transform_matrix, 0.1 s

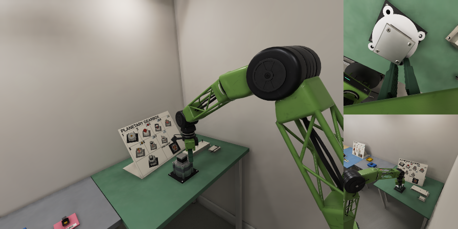R 795 92 73, 0 0 -100, 90 -43 0, 15. Camera 112 462 548, 89 -38 -26, -42 -90 -11
matrix: 0.431 0.902 0.003 0.795 0.902 -0.431 0.001 0.092 0.002 0.002 -1.000 0.073; gripper: 0.015

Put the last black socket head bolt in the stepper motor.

matrix: 0.439 0.898 0.003 0.796 0.898 -0.439 0.001 0.089 0.002 0.002 -1.000 0.102; gripper: 0.022
